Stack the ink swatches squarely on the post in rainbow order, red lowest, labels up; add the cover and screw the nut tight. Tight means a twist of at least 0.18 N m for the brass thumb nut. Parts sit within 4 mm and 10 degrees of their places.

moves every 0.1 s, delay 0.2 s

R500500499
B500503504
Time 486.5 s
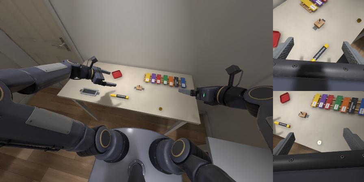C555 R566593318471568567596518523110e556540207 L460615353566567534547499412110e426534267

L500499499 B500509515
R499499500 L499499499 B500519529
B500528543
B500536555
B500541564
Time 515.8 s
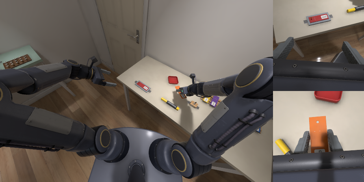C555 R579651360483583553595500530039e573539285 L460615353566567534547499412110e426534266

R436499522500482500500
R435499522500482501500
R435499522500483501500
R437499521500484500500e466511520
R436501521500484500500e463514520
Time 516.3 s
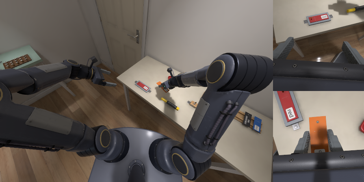C555 R545651371467583545581500559039e559543294 L460615353566567534547499412110e426534266

R441505520500487500500
R445509519500490500500
R458514515501494500500
R471518511
R486517505
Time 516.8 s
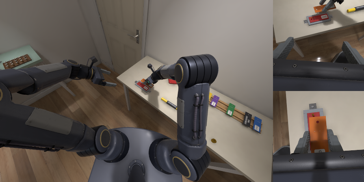C555 R516654381459584536566500575039e544549302 L460615353566567534547499412110e426534266

R495513501
R500507500
hold
hold
hold
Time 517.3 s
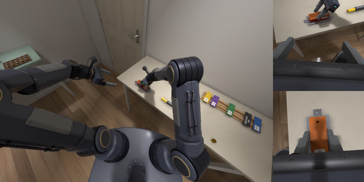C555 R510661383459583536566500575039e540555308 L460615353566567534547499412110e426534266

hold
hold
R502499498
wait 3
R500501499
R500503500
R500505500
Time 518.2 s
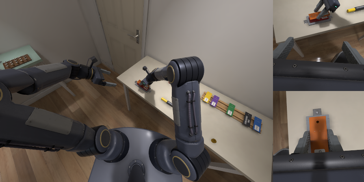C555 R511661383459583536566500575039e540555308 L460615353566567534547499412110e426534266

R501506499
R501505499
R501505499
hold
hold
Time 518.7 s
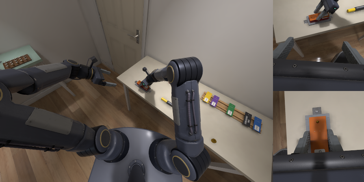C555 R510664383459583536566500575039e541557309 L460615353566567534547499412110e426534266

hold
R500500499499500499500
R500500498498500499500
R499499498498500498500
R500499499498500497500
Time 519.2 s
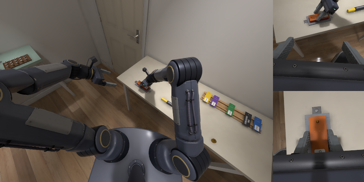C555 R510665383459584536566500575039e540557310 L460615353566567534547499412110e426534266

R500499499498500497500
R501500499498500498500
R501499499
hold
hold
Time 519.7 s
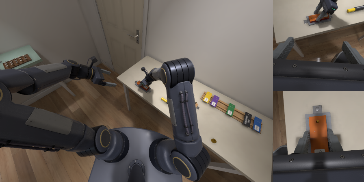C555 R510665383463587532566500575039e535558309 L460615353566567534547499412110e426534266

hold
R500502499
R500504499
R501505499501500501500
R501504499501500501510
R501502499500500500508
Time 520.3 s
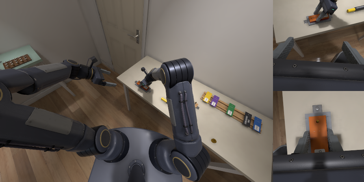C555 R510666383463587532566500575039e535558309 L460615353566567534547499412110e426534266

R500500499500500500500
hold
hold
hold
hold
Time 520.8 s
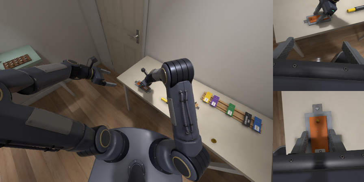C555 R510667383462586533566500575047e536559310 L460615353566567534547499412110e426534266

hold
R501494499
R503488499
R507480498500501500500
R514473496500503500500
R528471493501506500500
R542474491501510500500
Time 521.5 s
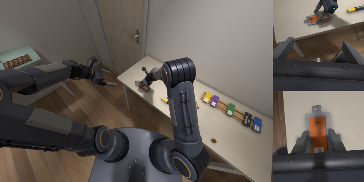C555 R512661383462586533567500575047e537554306 L460615353566567534547499412110e426534266

R555481489500516501500
R561490488500520501500
R564495487501522501500
R565498487501523500500e520490490
R566499487501523500500e518493492
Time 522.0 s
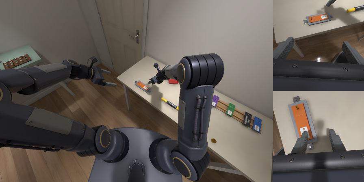C555 R534651379470586542582500558047e546546298 L460615353566567534547499412110e426534266

R567500486501523500500e519495493
R566500486501523500500
R565499486501522500500
R566499485501523500500
R565500485501523500500
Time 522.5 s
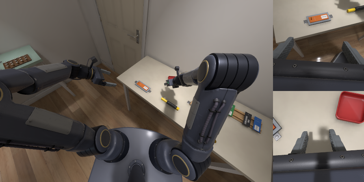C555 R569651373490585552598500519047e557542294 L460615353566567534547499412110e426534266

R565500485501522499500
R566499485501522499500
R567499485501523499500
R567499484501524499500
R567500484501523499500
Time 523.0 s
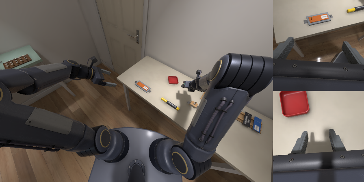C555 R604651366512584553597500478047e565543294 L460615353566567534547499412110e426534266

R564501484501522499500
R561504484501519499500
R554508486501514500500
R542512489500508500500
R531516492500504499500e520517510
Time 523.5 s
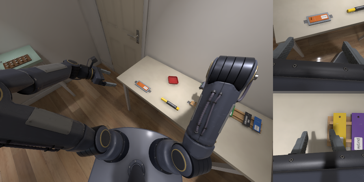C555 R639652358533583545581500441047e570550302 L460615353566567534547499412110e426534266

R517515495
R507511497
R501505499
R499502499500501500500
hold
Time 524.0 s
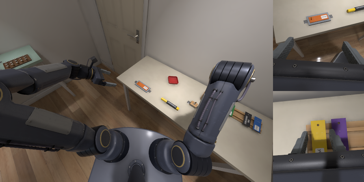C555 R653659355537582543576500435047e580557306 L460615353566567534547499412110e426534266

hold
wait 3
R499499500
hold
hold
hold
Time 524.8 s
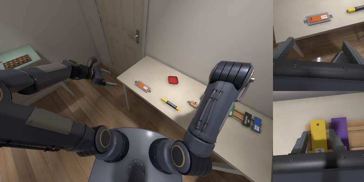C555 R653660355537583542575500434047e579558307 L460615353566567534547499412110e426534266

R500502499
R500506499
R500511499
R499513499500499500500
R499511499
R499507499
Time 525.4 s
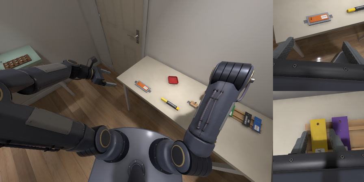C555 R653662355537583542575500434047e581559307 L460615353566567534547499412110e426534266

R500504499
R500501499
hold
R499499499500500500489
hold
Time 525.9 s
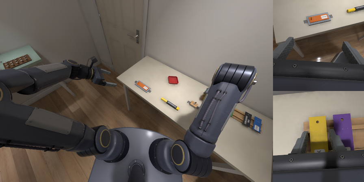C555 R653666355537583543576500435047e584560307 L460615353566567534547499412110e426534266

hold
hold
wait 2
R499494499501500500496
R498488500
R493479501500499500500
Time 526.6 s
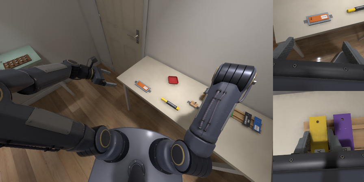C555 R653666355537583543576500435039e584559306 L460615353566567534547499412110e426534266

R486473503500497500500
R472473506500494500500
R458476508500490500500
R446483512499484500500
R439490514499480501500
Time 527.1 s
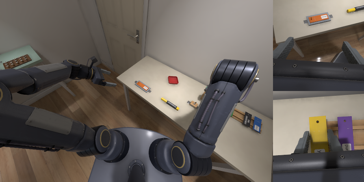C555 R646656357535582545579500439039e576553303 L460615353566567534547499412110e426534266

R435496514499478501500
R435499514500477501500e492489487
R433500514500476500500e491492491
R433500514499477500500e490494494
R435499513499478501500e490496497
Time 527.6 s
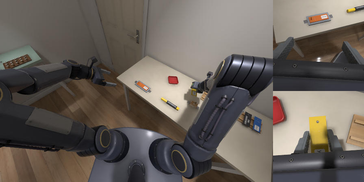C555 R611651365514583554597500474039e568543293 L460615353566567534547499412110e426534266

R434499514500477501500e488498500
R433499513500476500500e486500503
R433499513499477500500e484501505
R434499512499477500500e482503507
R435500512500477500500e481505509
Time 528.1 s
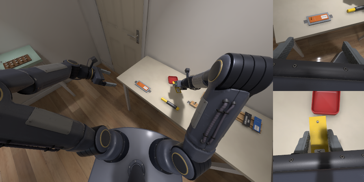C555 R575651372492584554599499517039e560542293 L460615353566567534547499412110e426534266

R435500512500477501500
R435499512499477501500
R435500511499477500500
R437501510500479500500
R441505510500482500500
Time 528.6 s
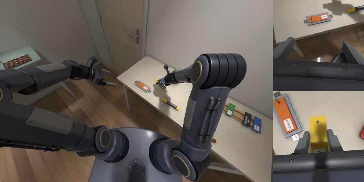C555 R543651377472584545585500553039e551545297 L460615353566567534547499412110e426534266

R448509509500487500500
R461515507500492500500
R473518505501496501500
R485517503501498501500
R495512500
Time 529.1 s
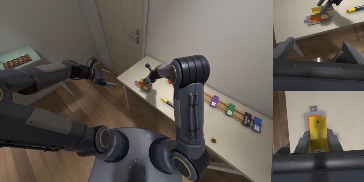C555 R513656382461585534566500575039e539553306 L460615353566567534547499412110e426534266

R500505499500500500500
hold
hold
hold
hold
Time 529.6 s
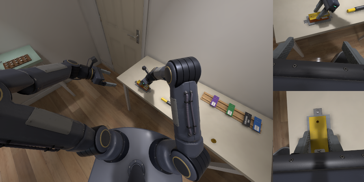C555 R510661383460585534565500576039e538556308 L460615353566567534547499412110e426534266

hold
hold
R502499499
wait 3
R500501499
R499503499
R499505499
R500505499
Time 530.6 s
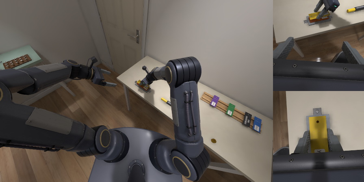C555 R510661383460585534565500576039e539556308 L460615353566567534547499412110e426534266

R501505499
R501505499
R500504499
R500501499
hold
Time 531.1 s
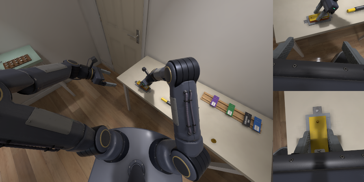C555 R510665383460585534565500576039e539557309 L460615353566567534547499412110e426534266

hold
R501501499501500501500
R501503499
R502503499501500501500
R500503499501500501510
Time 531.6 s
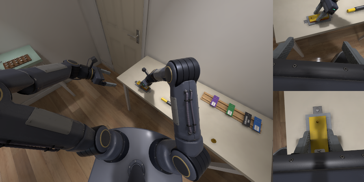C555 R510666383459584535565500576039e540558310 L460615353566567534547499412110e426534266

R500501499501500501508
R501500499
hold
hold
hold
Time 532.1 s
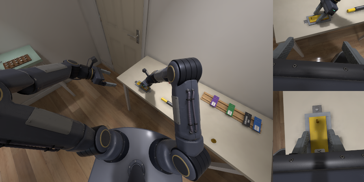C555 R510667383458583536565500576047e542558311 L460615353566567534547499412110e426534266

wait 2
R501494499
R502487498
R508478496500501500500
R517471494500503500500
R532471489500505500500e509479479
R547476484500508500500
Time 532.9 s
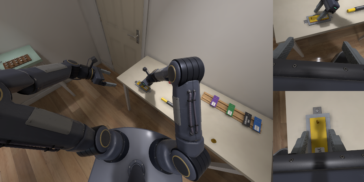C555 R513660382459584536566500575047e543553306 L460615353566567534547499412110e426534266

R559484481500513500500
R563492480500517501500
R565497479500518501500
R567499478500519500500
R566499478500519500500
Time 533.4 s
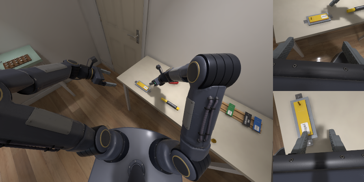C555 R540651374467583545581500559047e557543295 L460615353566567534547499412110e426534266

R567499478500519500500
R567500478501519500500
R567500478501519499500
R567500478500519499500e517498489
R566500478500519500500e514499492
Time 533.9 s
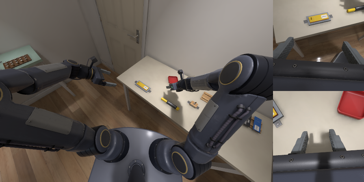C555 R576651364484582554596500527047e572540285 L460615353566567534547499412110e426534266

R565499478500519500500
R566499477500519500500
R566499477501519500500
R566500477501519499500
R566500477500519499500
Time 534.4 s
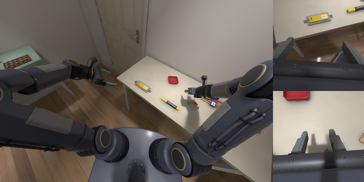C555 R608651354502582557600501496047e579540282 L460615353566567534547499412110e426534266

R567499476500519499500
R565499477501519500500
R566499476501519500500
R566500476500519499500e513517518
R566500475500518499500e515521520
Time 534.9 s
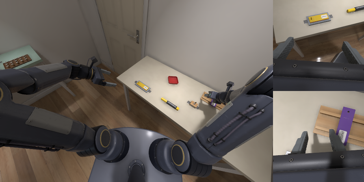C555 R646651341523582553591501459047e588545286 L460615353566567534547499412110e426534266

R561503477500515499500
R556507479500511499500
R546512483501507499500
R533516487
R518515493500501500500
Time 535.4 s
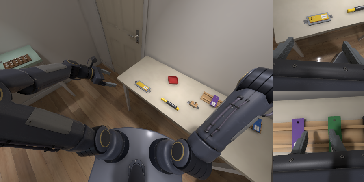C555 R679653330537582544577500436047e599558294 L460615353566567534547499412110e426534266

R507512497
R501506499
hold
hold
hold
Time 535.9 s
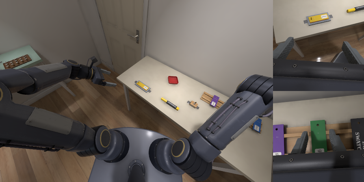C555 R687660328538582544576500435047e604563295 L460615353566567534547499412110e425534266

hold
hold
R497498500
hold
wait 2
R500503499
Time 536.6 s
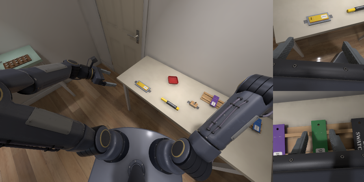C555 R686659328538581544576500435047e603563295 L460615353566567534547499412110e426534266

R500507499
R500511499
R499513499
R499511499
R499507499
R500503499
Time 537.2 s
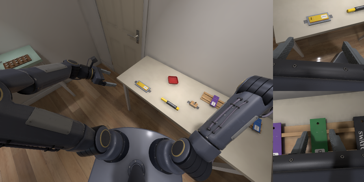C555 R686664328538582544576500435047e605565295 L460615353566567534547499412110e425534266

hold
hold
R499499500500500500489
hold
hold
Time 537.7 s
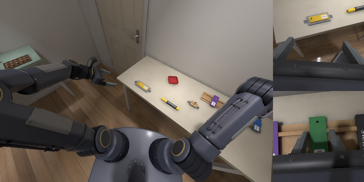C555 R686666328538582544576500435047e606566295 L460615353566567534547499412110e426534266

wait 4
R499499499500500500496
hold
hold
R499493499
R498487500
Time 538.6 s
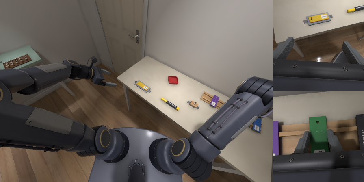C555 R686666328538582544576500435039e606566295 L460615353566567534547499412110e426534266

R492477502500499500500
R483471505500498500500
R467470511500495500500e474472494
R452475516500491500500e470470491
R441483520500487500500e472472487
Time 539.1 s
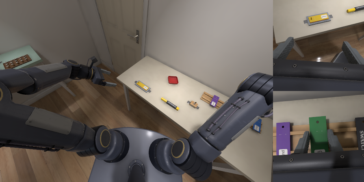C555 R679655330536582545578500437039e598557293 L460615353566567534547499412110e425534266

R435491522500483500500e477475485
R434497522500482501500
R434499523499481501500
R432500523499480501500
R432500522500481500500
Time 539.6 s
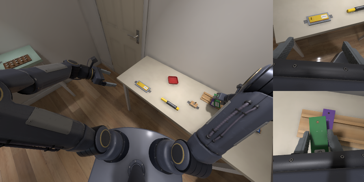C555 R649651340523582553591500459039e588546287 L460615353566567534547499412110e426534266

R434499521500481500500
R432499522499480501500
R433500522499481501500
R432500522500481500500
R435499521500481500500e483499508
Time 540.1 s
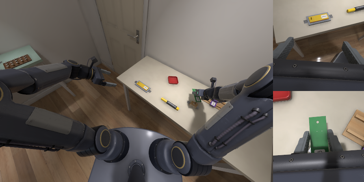C555 R613651352503583556600500494039e581540282 L460615353566567534547499412110e426534266

R435499521500481501500e479500512
R433500521499481501500e479501513
R433499520500481500500e479502514
R433499520500481500500e476503516
R434499520500481500500
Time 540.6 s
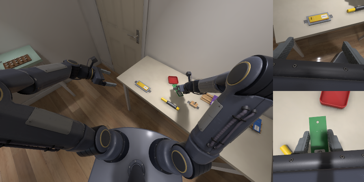C555 R577651363484583553596500529039e572540286 L460615353566567534547499412110e426534266

R433499520500481500500
R433499520500481500500
R436500519500482500500
R436501519500483500500
R439504519500485500500
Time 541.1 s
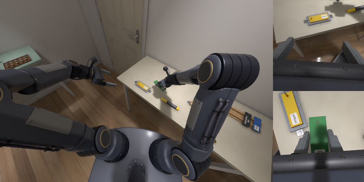C555 R538651375466584543578500563039e554544297 L460615353566567534547499412110e426534266

R444509517500489500500
R455515514500493500500
R469519510
R485518505
R495514501500500501500
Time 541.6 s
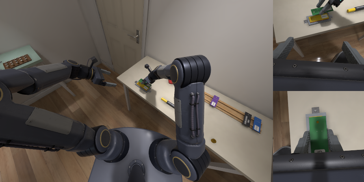C555 R513656382459584535565500576039e542551304 L460615353566567534547499412110e426534266

R500506500
hold
hold
hold
hold
hold
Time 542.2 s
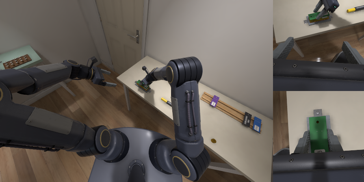C555 R510661383459584535565500576039e540556308 L460615353566567534547499412110e426534266

R502499498
R503500498
hold
R501499499
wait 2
R500501499
R500503500
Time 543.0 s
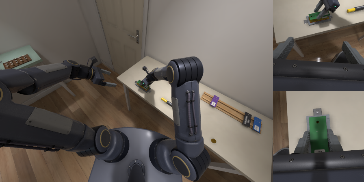C555 R510661383459584535565500576039e540556308 L460615353566567534547499412110e426534266

R500505500
R500505499
R501505499
R501505499
hold
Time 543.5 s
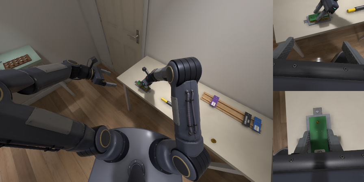C555 R510664383459584535566500576039e541557309 L460615353566567534547499412110e426534266

hold
hold
R501501499501500501500
R501503499502500502510
R501502499502500501508
hold
